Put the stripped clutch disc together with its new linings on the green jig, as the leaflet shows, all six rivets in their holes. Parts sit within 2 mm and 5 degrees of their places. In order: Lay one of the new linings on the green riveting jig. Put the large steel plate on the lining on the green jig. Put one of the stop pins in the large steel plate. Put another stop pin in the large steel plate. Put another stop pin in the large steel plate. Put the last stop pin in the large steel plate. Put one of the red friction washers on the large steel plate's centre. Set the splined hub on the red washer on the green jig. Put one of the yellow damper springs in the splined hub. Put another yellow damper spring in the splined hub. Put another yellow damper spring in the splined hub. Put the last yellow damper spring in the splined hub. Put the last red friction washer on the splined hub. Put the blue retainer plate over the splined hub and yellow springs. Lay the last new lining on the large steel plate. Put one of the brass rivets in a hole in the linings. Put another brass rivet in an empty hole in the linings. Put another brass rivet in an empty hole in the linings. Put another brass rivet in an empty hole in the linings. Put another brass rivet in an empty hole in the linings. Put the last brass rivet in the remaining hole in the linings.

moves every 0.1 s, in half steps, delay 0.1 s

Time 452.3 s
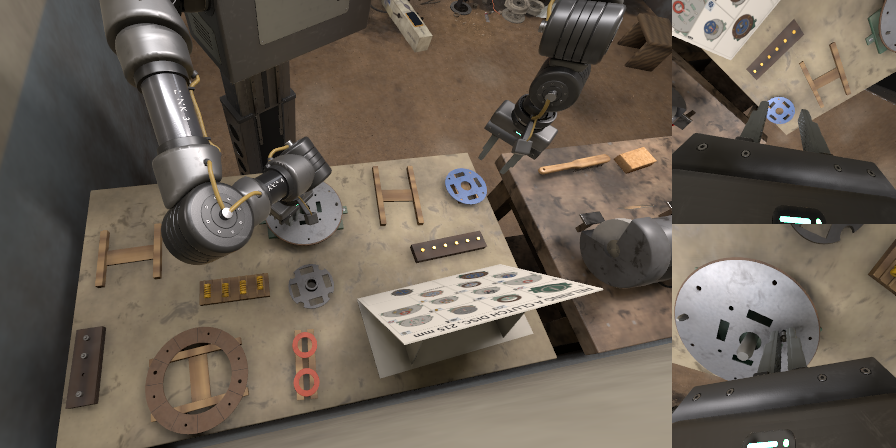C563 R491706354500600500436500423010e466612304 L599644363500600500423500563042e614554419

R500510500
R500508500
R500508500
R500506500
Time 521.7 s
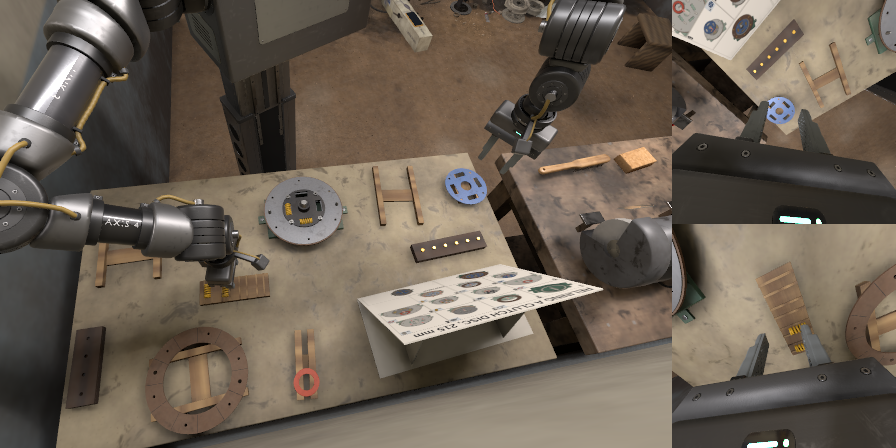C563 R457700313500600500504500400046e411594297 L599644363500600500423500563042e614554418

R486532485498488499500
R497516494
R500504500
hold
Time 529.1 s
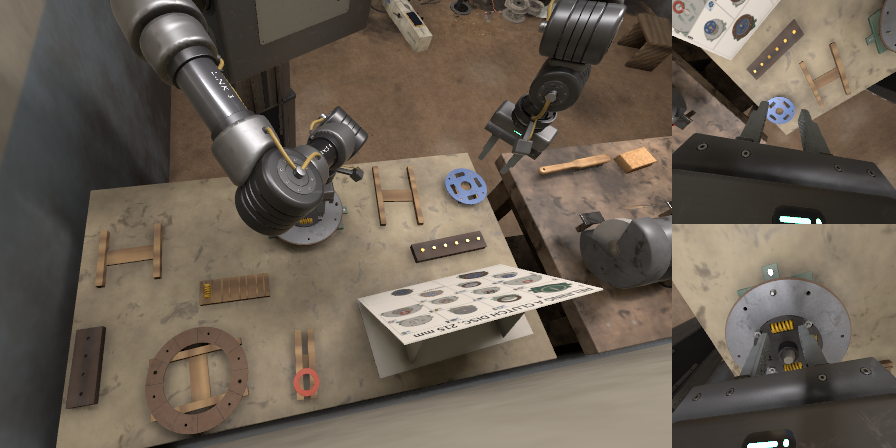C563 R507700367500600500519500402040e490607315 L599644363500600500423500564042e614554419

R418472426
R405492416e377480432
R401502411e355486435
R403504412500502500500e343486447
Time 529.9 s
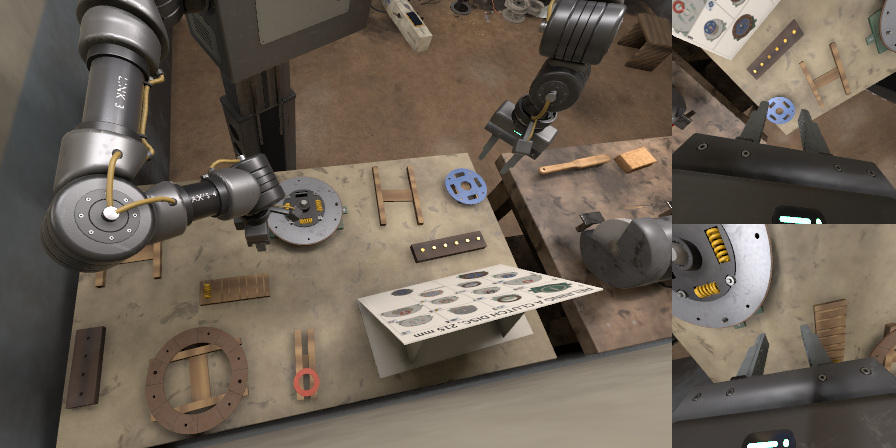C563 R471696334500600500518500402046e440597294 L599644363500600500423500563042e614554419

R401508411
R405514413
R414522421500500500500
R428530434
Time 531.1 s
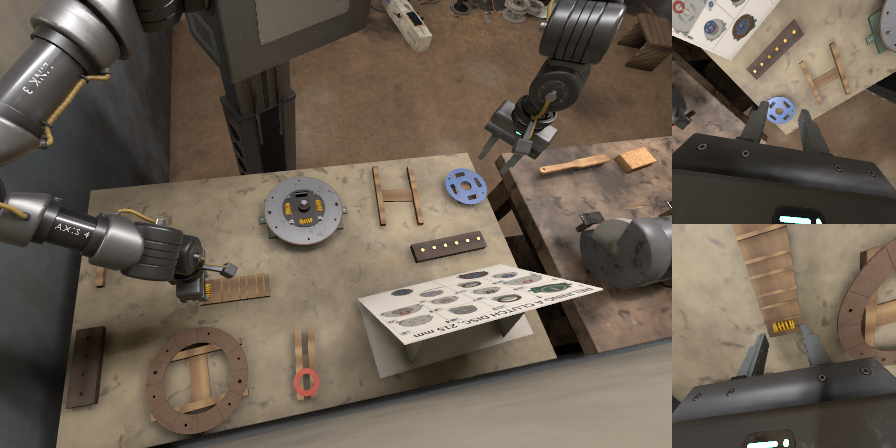C563 R442706308500600500517500401046e396595302 L599644363500600500423500563042e614554419

R502512501
R502524501
R502528501500502500500
R500522500
R499518502
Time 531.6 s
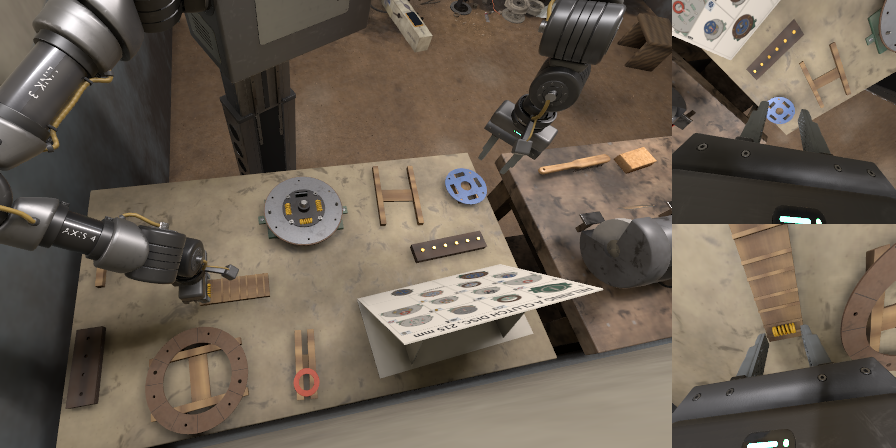C563 R442710308500600500517500401046e398598302 L599644363500600500423500564042e614554418

R500512500
R500506500
hold
hold
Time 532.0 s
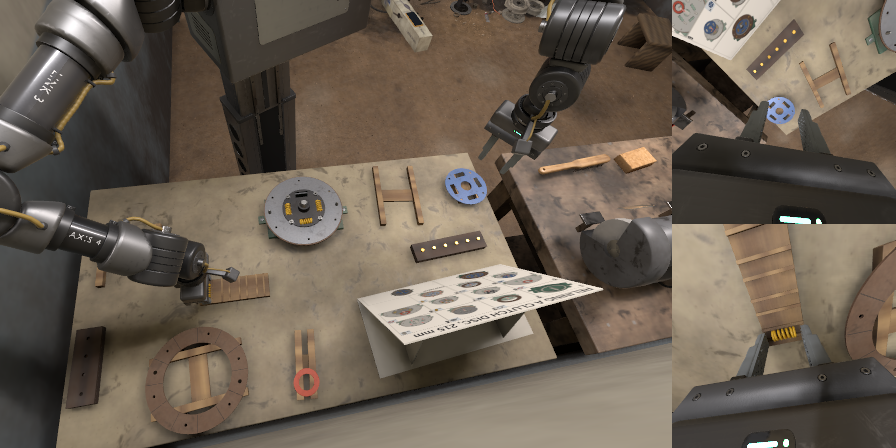C563 R442713308500600500516500401046e398599302 L599644363500600500423500564042e614554418

R500500500500500500460
R500500500500500500460
R500500500500500500460
R500498500500500500462
hold
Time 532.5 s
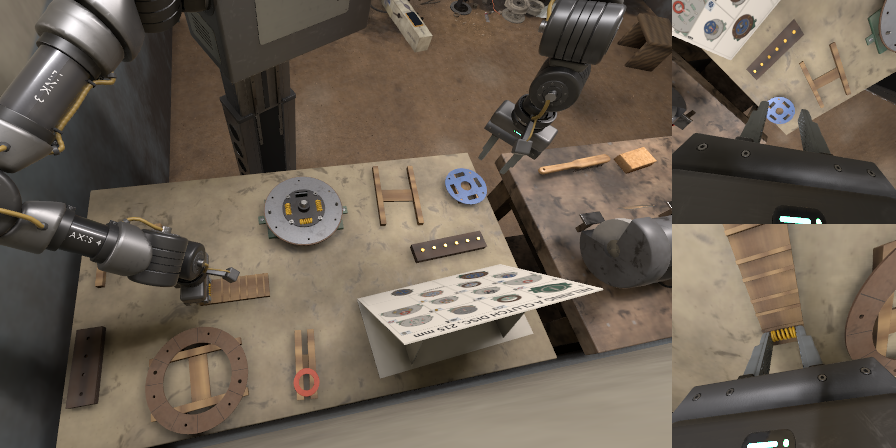C563 R442713308500600500516500401034e398599302 L599644363500600500423500563042e614554419

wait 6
R499490502
R499476502
R500454500
R503438502500504500500
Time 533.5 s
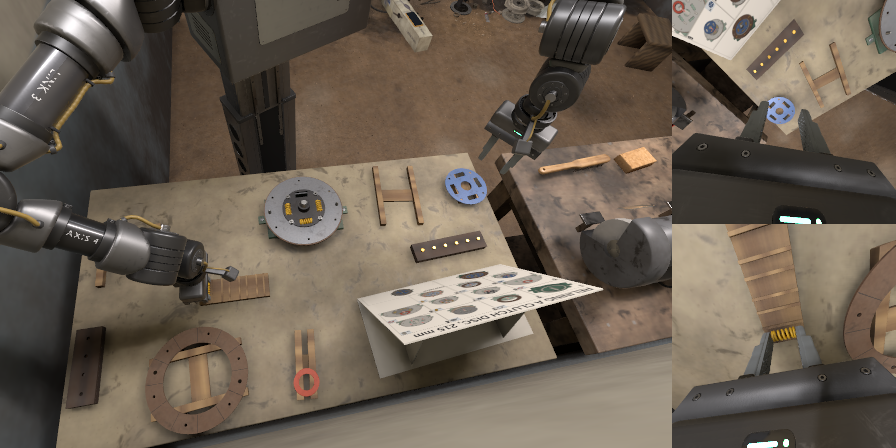C563 R442711308500600500516500401033e397598302 L599644363500600500423500563042e614554418

R515426518500518500500
R530424539502532501500
R545442557501544503500
R556464570501550503500
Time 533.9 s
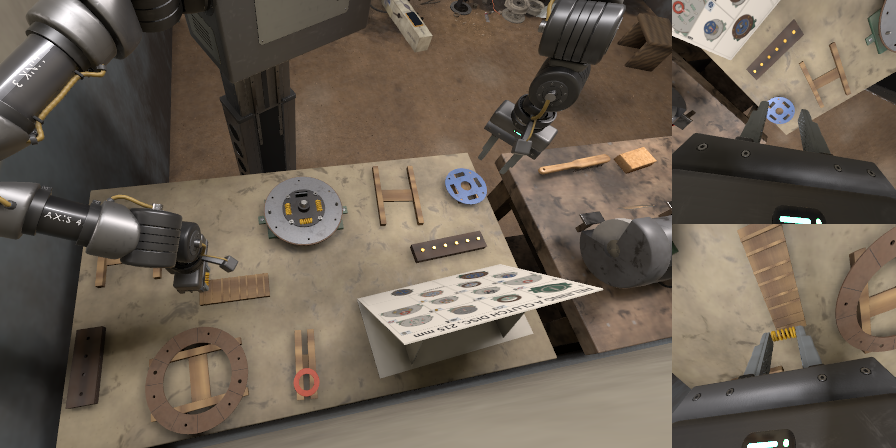C563 R445696312501600500505500400033e395592302 L599644363500600500423500564042e614554418

R564482577500554500500
R564492580500554500500
R563498582500554500500e625522474
R563500582500554500500e641520481
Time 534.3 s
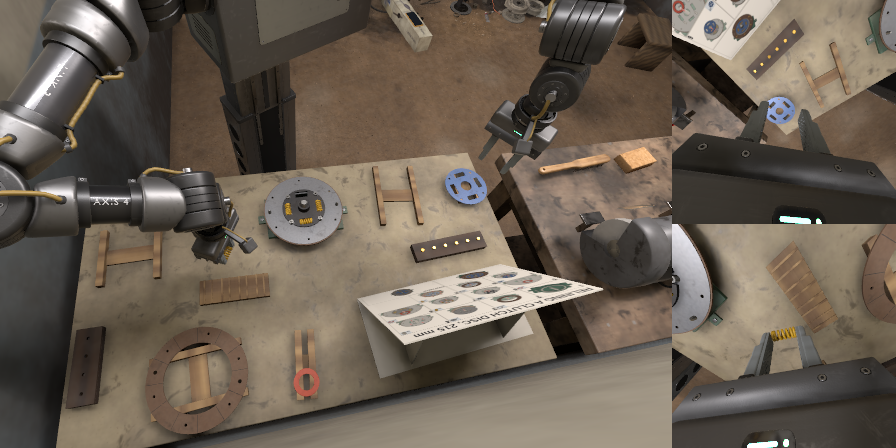C563 R457691326500600500469500405033e411594297 L599644363500600500423500563042e614554418

R562500581502554501500e647520494
R563500582502554501500
R563500582500554500500
R563498579500554500500
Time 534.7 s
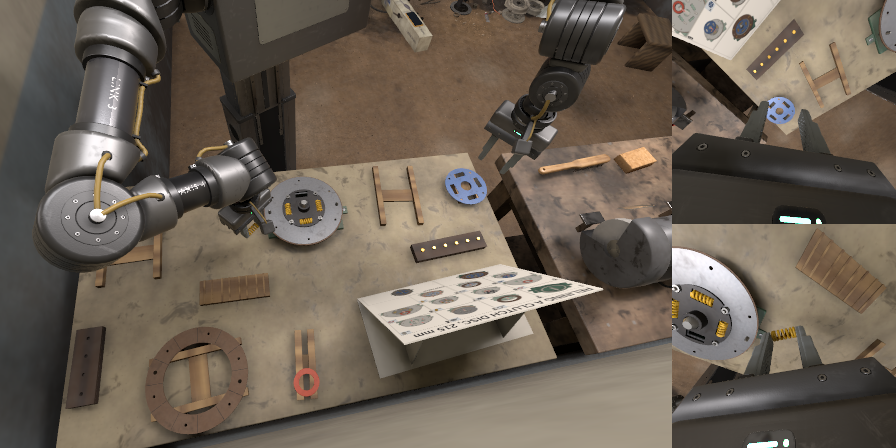C563 R470692343500600500436500423033e441598295 L599644363500600500423500563042e614554418

R562498581500556500500e659508545
R563500582500556500500e665490558
R565502583500554500500e659486573
R563506579500552500500
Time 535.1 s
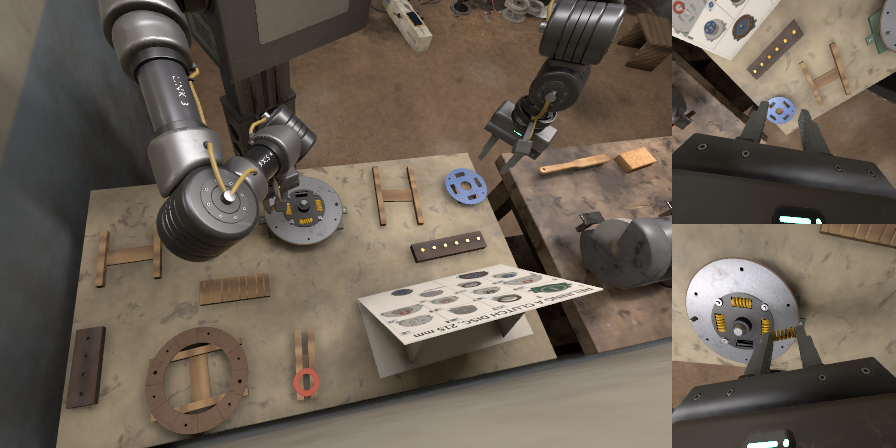C563 R482691359500600500412500453033e474600303 L599644363500600500423500564042e614554418

R557520573500540500500
R548534563500526500500
R528542540500512500500
R512542519
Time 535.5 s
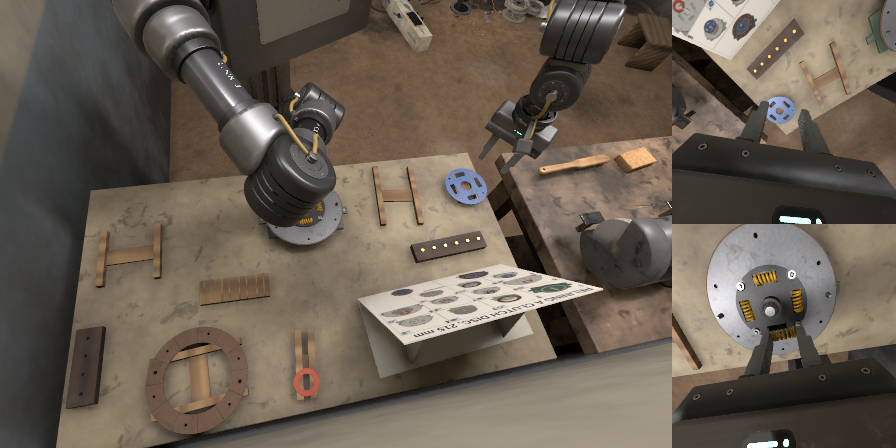C563 R494695374500600500402500479033e495603318 L599644363500600500423500563042e614554419

R502530504
R500516500
R500506500
R502504501
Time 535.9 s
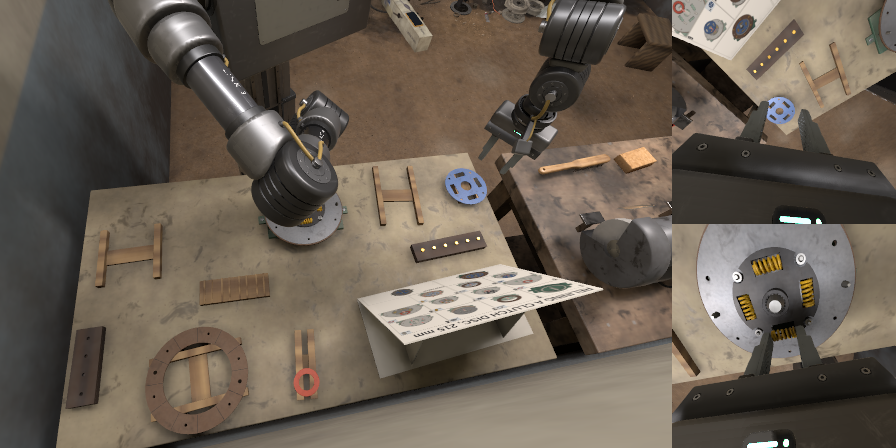C563 R496702376500600500402500481033e495609320 L599644363500600500423500564042e614554419

hold
R500502500
hold
R498502499500502500500
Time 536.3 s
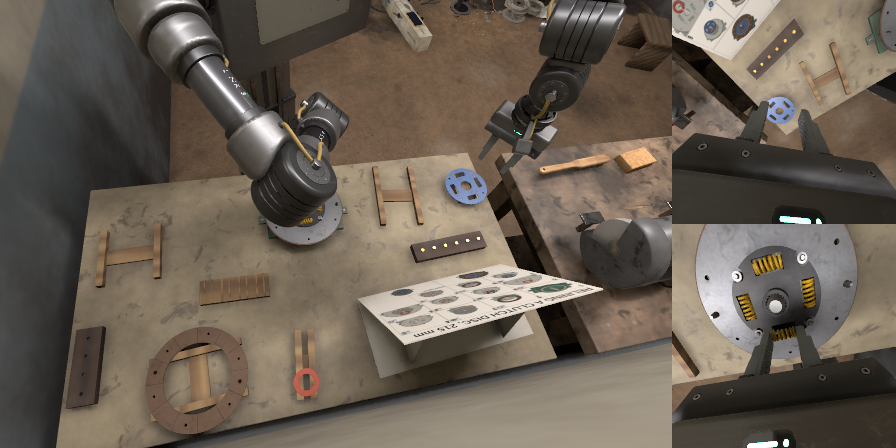C563 R496702377500600500402500480033e495610320 L599644363500600500423500563042e614554419

R500500500
hold
hold
R500500500
R500504500
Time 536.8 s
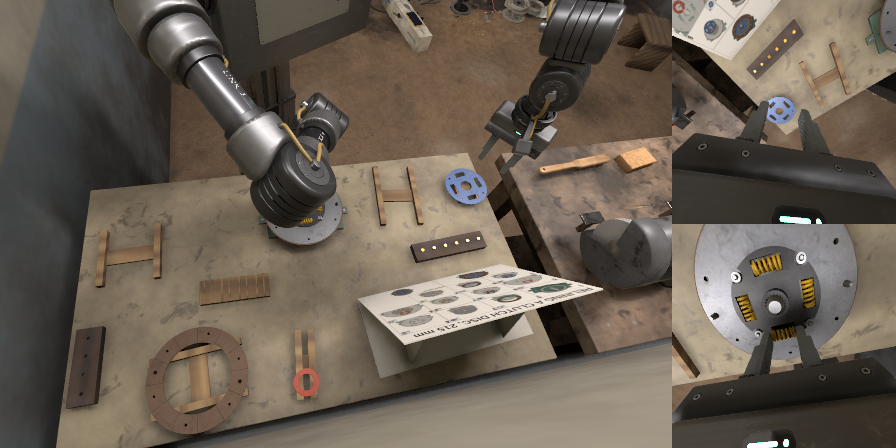C563 R496703376500600500402500481033e495610320 L599644363500600500423500563042e614554419

R500508500
R500508500
R500508500
R500508500
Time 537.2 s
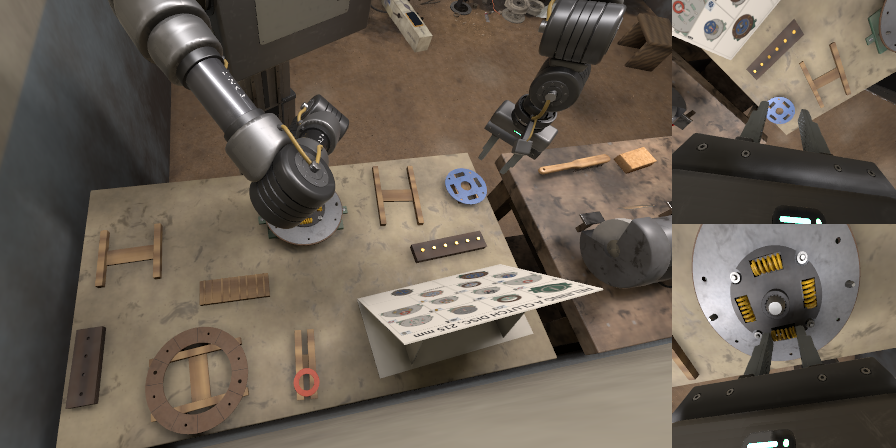C563 R496704376500600500402500481033e495611320 L599644363500600500423500563042e614554419

R500508500
R500506500
R498506499
R498508499
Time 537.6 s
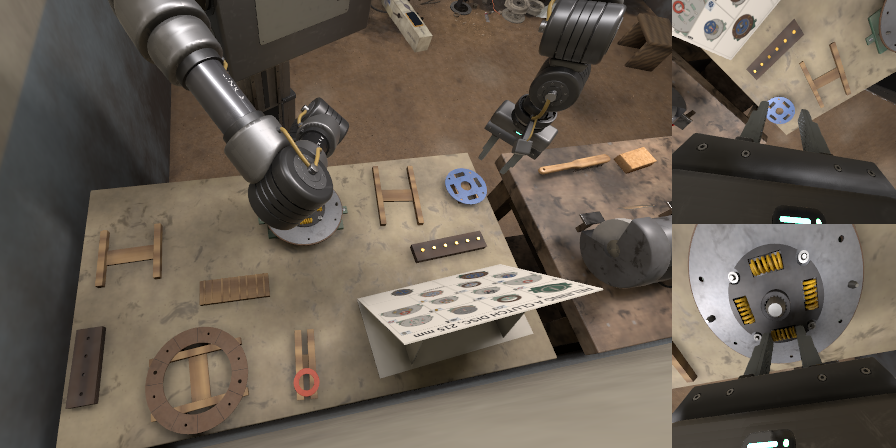C563 R496705376500600500402500481033e494613320 L599644363500600500423500563042e614554419

R500506500
hold
hold
hold
R500500500500500500510
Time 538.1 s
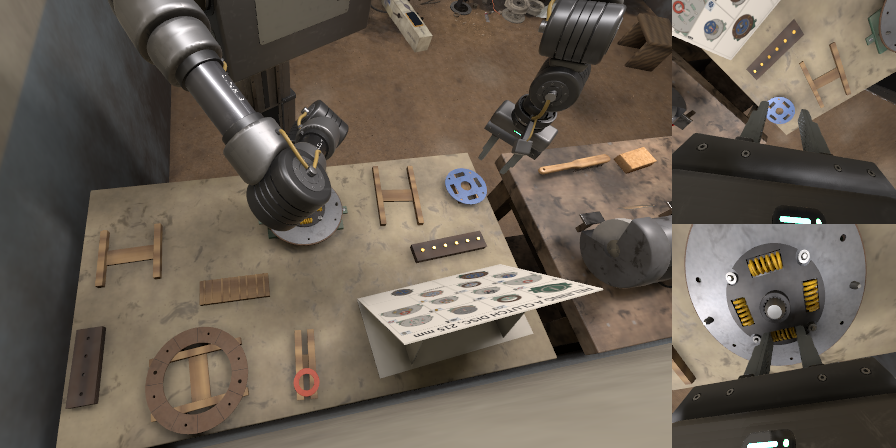C563 R496706376500600500402500481033e493613320 L599644363500600500423500563042e614554419

R500500500500500500507
hold
hold
R500488500
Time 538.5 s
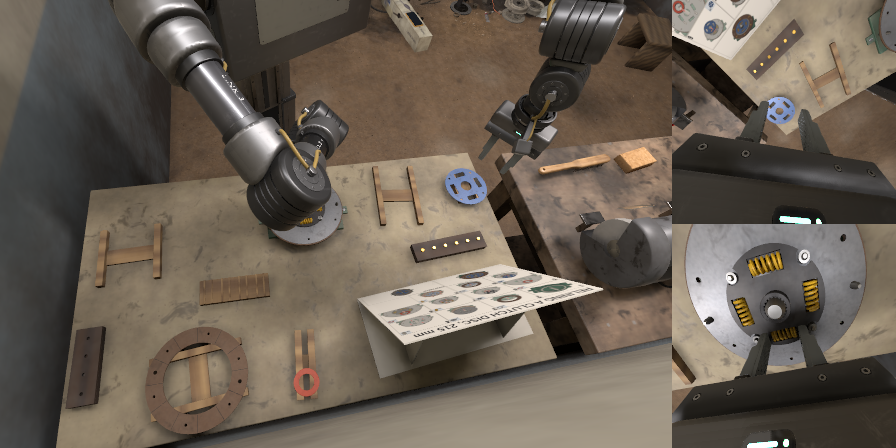C563 R496706376500600500402500481040e493613320 L599644363500600500423500563042e614554419

R498468499
R500450500
R499440502e525444501
R499450502e522450502
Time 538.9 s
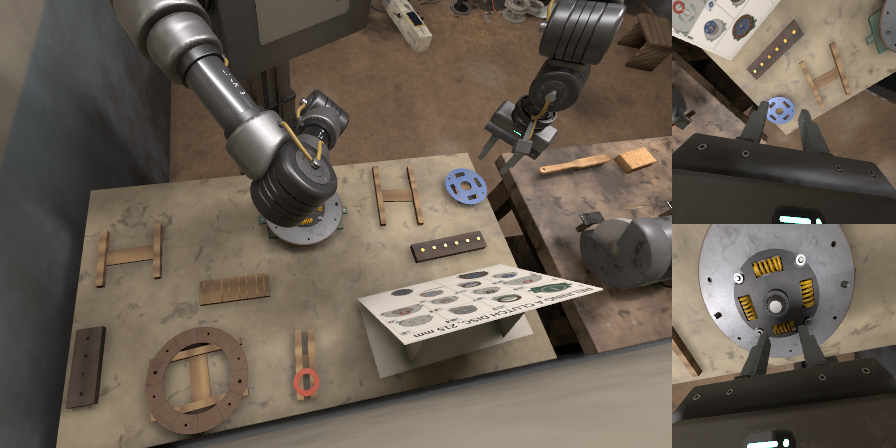C563 R496699376500600500402500481040e495609320 L599644363500600500423500563042e614554419

R500474500
hold
hold
hold
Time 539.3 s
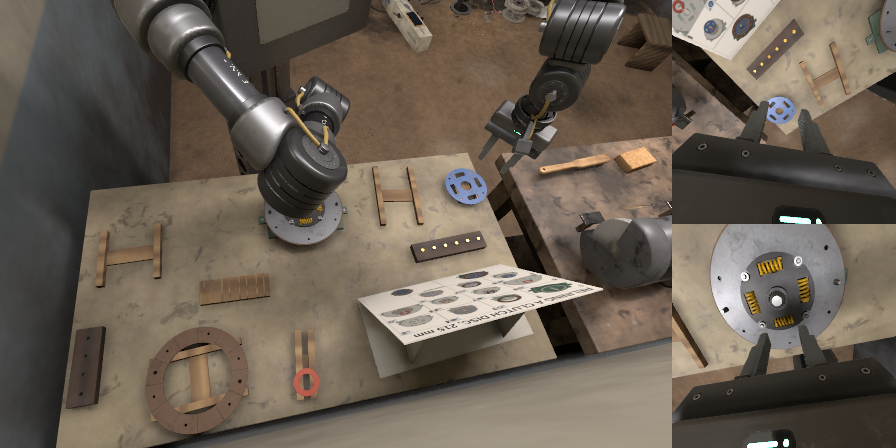C563 R496694376500600500402500481040e498602320 L599644363500600500423500563042e614554418

B500500501
B500500511
B500500529
L502500504 B500500545
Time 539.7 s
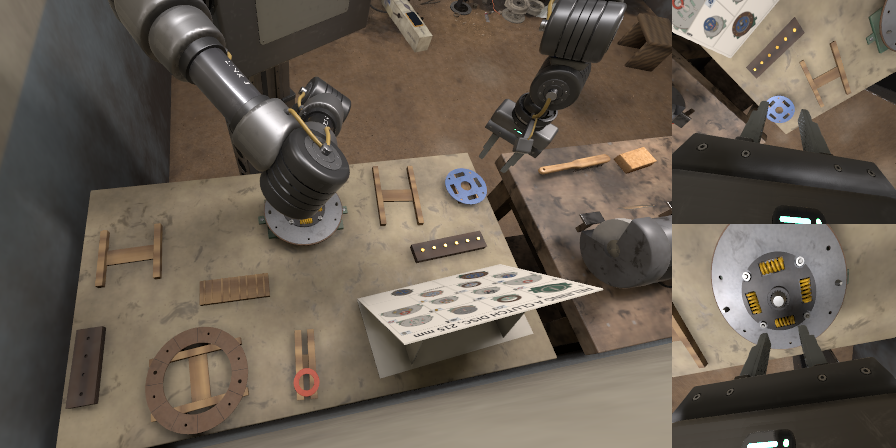C563 R497694376500600500402500479040e499603321 L600644365500600500422500562042e615554420

R504498505500498500500 B500500550
B500500544
B500500527
R495502496
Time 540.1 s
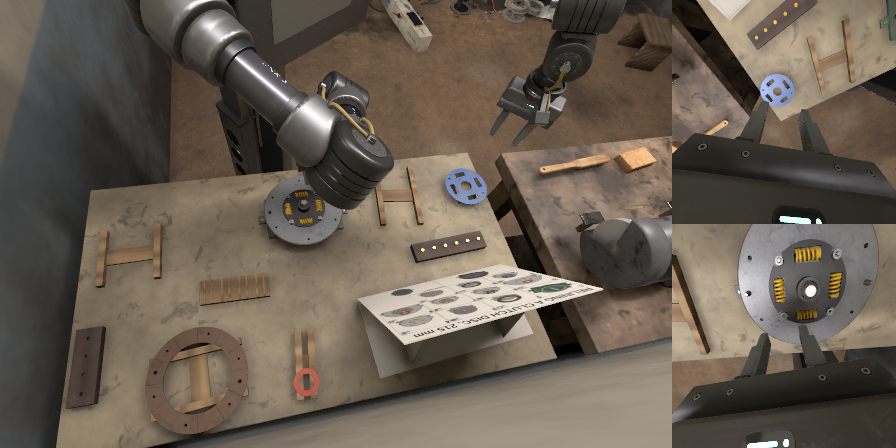C563 R506694381500600500406500466040e515602325 L610644383500600500414500551042e616554438

L492498491
hold
hold
hold
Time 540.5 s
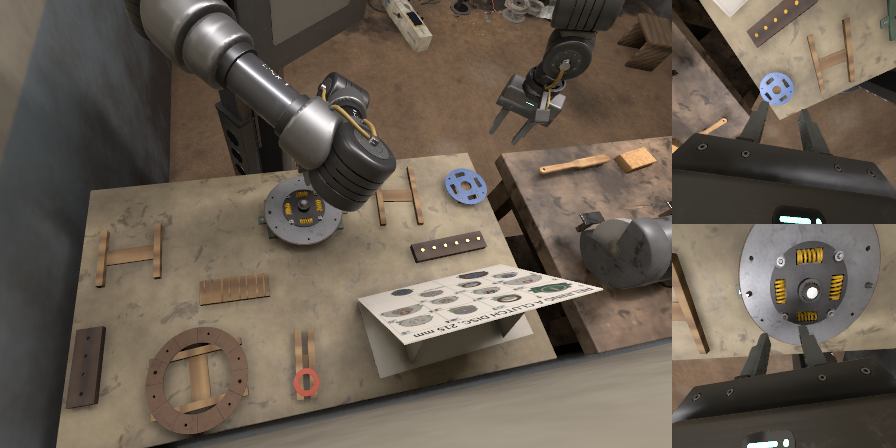C563 R506695380500600500406500466040e517603325 L609644382500600500414500551042e616554440

hold
hold
hold
hold
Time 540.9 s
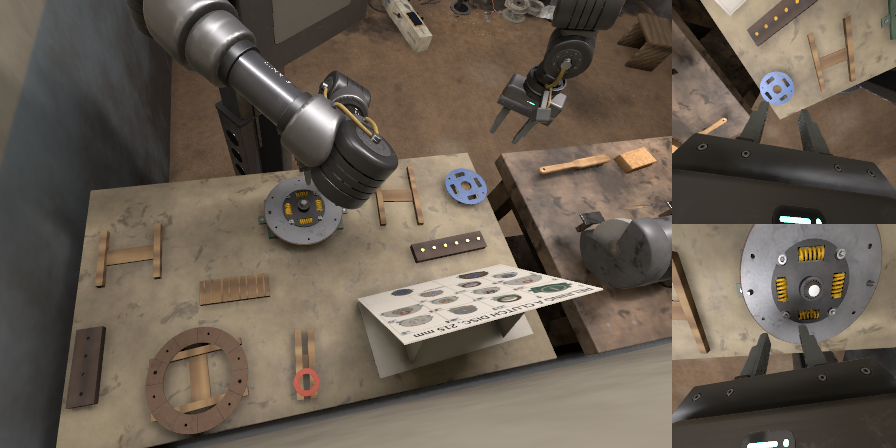C563 R506694381500600500406500466040e516603325 L610644383500600500414500551042e616554440

hold
hold
hold
hold
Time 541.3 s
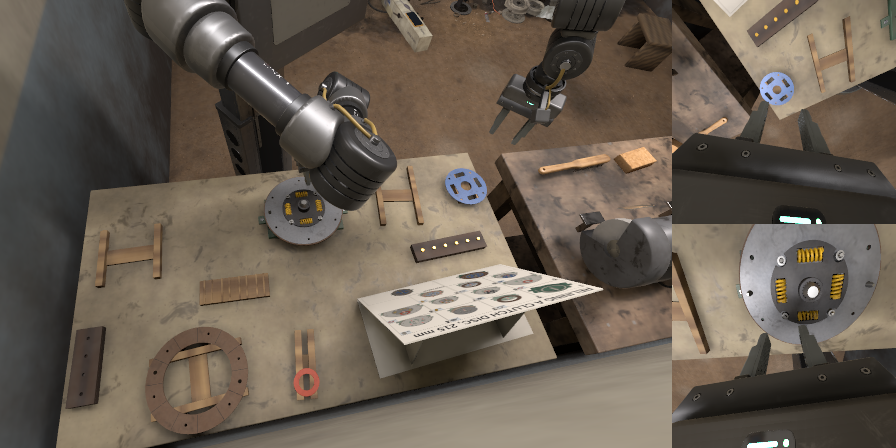C563 R506695380500600500406500466040e516603325 L610644383500600500414500551042e616554440

hold
hold
hold
hold
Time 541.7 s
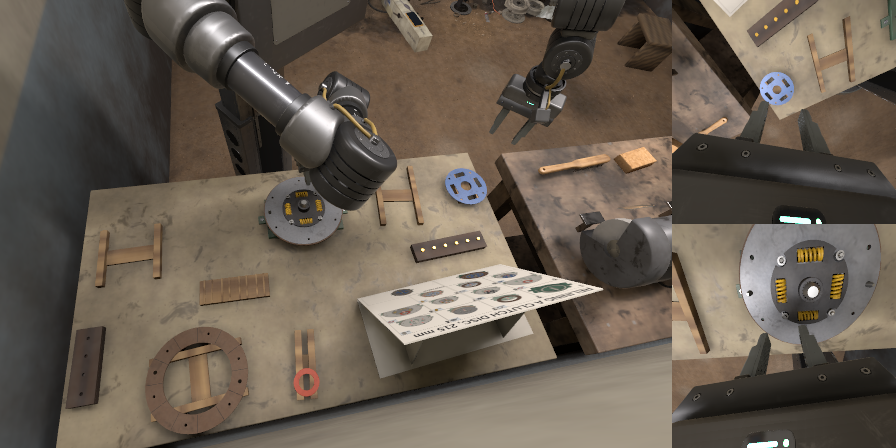C563 R506695380500600500406500466040e516603325 L610644383500600500414500551042e616554440

hold
hold
hold
hold
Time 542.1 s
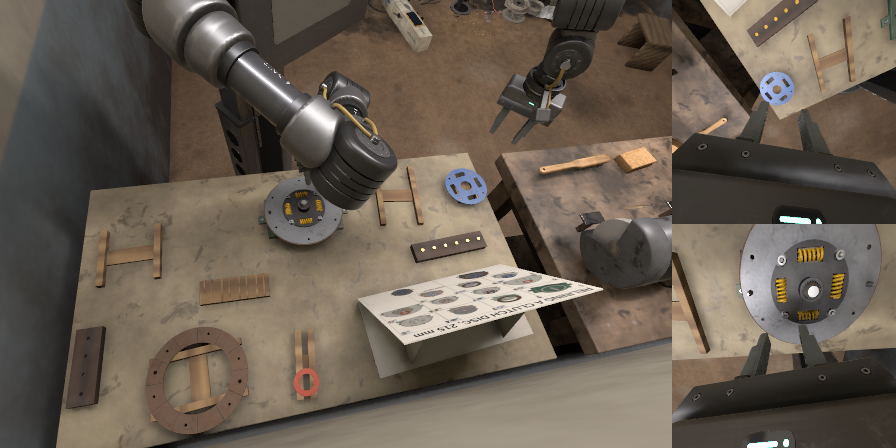C563 R506694380500600500406500466040e516603325 L610644383500600500414500551042e616554440

hold
R499500476500500500514
R498500446500502500528
R497502412500506500500
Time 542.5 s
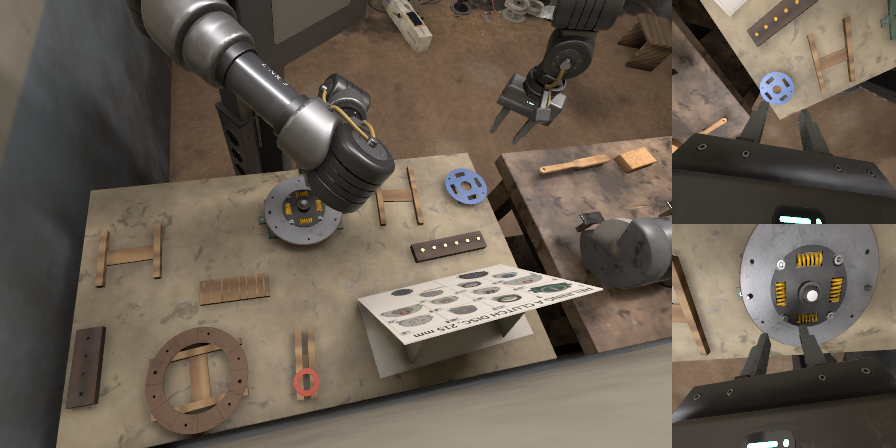C563 R506694378500600500406500466041e515602324 L610644383500600500414500551042e616554440

R497504391500510500500
R497504378500512500500
R496502372500516500500
R497502371501516498500e376466427
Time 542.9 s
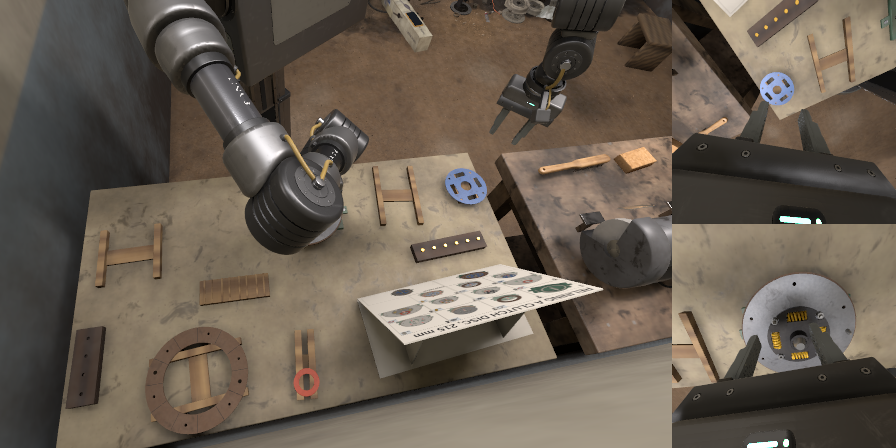C563 R505695355500600500404500472068e496599305 L610644383500600500414500551042e616554440

R497502371500516500500
R497502368500516500500
R497502371500516500500
R497502368498516499500
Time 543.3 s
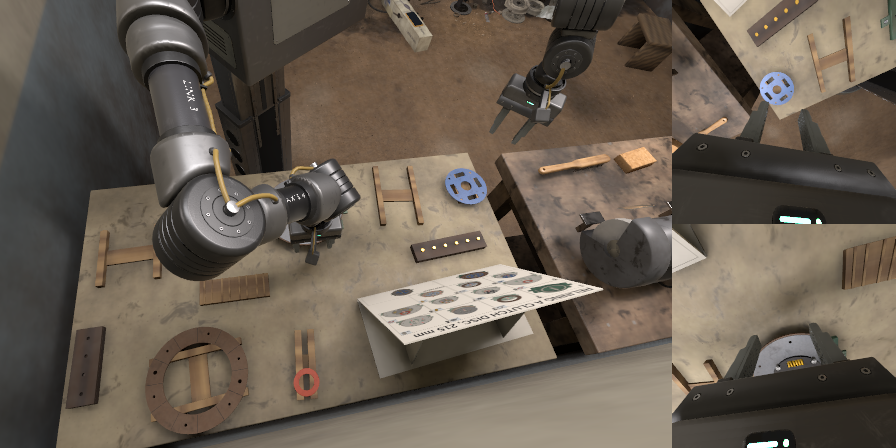C563 R505696329500600500401500484068e473592293 L610644383500600500414500551042e616554440

R497502368498516499500
R496502370500516500500
R497502371500516500500e467488493
R499502369498516499500e483492496
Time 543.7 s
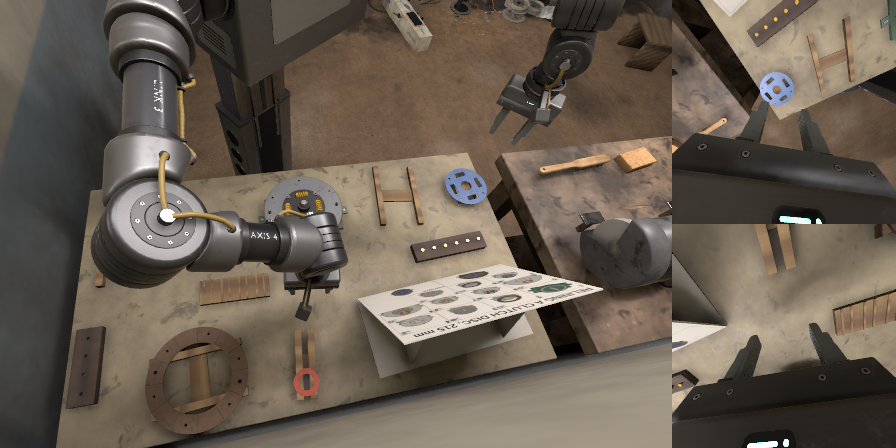C563 R504696302500600501400500495068e459590289 L610644383500600500414500551042e616554440

R499504369498516499500e493494499
R499508369498516499500
R497514371500516500500
R496526385500514500500
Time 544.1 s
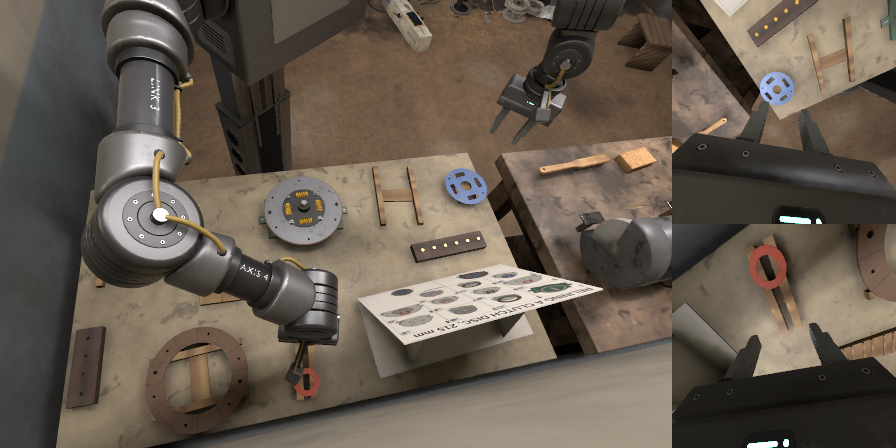C563 R504698276500600500400500506068e457589288 L610644383500600500414500551042e616554440

R498536405497510500500
R500544438497504500500e537554515
R500498500503500500500
hold
